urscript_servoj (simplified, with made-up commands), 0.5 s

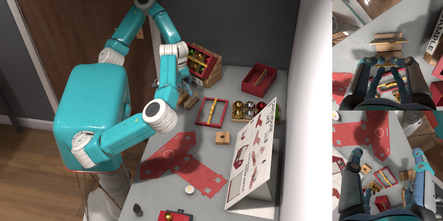R joints 120 26 -68 88 117 -98 1, 351 40 268, 0 0 -100, 0 100 0, 126, tips 0 -73 123, 72 0 123, 0 72 123, -72 0 123. L joints 130 76 -126 128 -70 61 155, 370 280 105, 1 0 -100, -10 100 0, 22, tips 0 18 123, 17 0 123, 0 -17 123, -17 0 123. Torso joints 341. Base. Camera 487 -1135 1341, -11 71 -70, 99 6 -9
right: servoj([2.0916, 0.4537, -1.1839, 1.5283, 2.0403, -1.7041, 0.0190])
right: rq_move(0)
right: set_thumb([0.000, -0.073, 0.123])
right: set_index([0.072, 0.000, 0.123])
right: set_middle([0.000, 0.072, 0.123])
right: set_ring([-0.072, 0.000, 0.123])
left: servoj([2.2602, 1.3305, -2.2025, 2.2258, -1.2213, 1.0561, 2.7064])
left: rq_move(211)
left: set_thumb([0.000, 0.018, 0.123])
left: set_index([0.017, 0.000, 0.123])
left: set_middle([0.000, -0.017, 0.123])
left: set_ring([-0.017, 0.000, 0.123])
set_torso([0.341])
set_base([0.000, 0.000, 0.0000])

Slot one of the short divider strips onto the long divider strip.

right: servoj([2.0895, 0.4565, -1.1832, 1.5303, 2.0399, -1.7048, 0.0181])
left: servoj([2.2579, 1.3240, -2.1993, 2.2195, -1.2169, 1.0563, 2.7052])
left: rq_move(212)
left: set_thumb([0.000, 0.017, 0.123])
left: set_middle([0.000, -0.018, 0.124])
left: set_ring([-0.018, 0.000, 0.124])
set_base([-0.003, -0.001, 0.0271])
